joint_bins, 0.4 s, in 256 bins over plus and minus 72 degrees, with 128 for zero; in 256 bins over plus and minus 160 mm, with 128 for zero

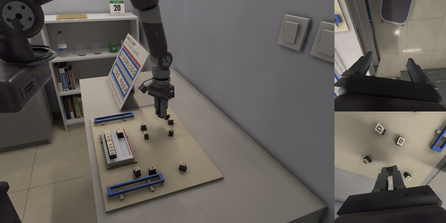R joints 62 57 24 83 0 16 -21, 250 -548 897, 0 0 -100, 66 75 0, 17. L joints -35 20 42 93 0 24 35, 350 -16 1031, 0 0 -100, 0 100 0, 94. Torso joints 873. Base. Camera -559 -495 1381, 86 -8 -51, -9 -100 2

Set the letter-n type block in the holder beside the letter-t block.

129 121 133 136 127 122 194 33 128 128 128 128 128 128 128 255 128 128 128 128
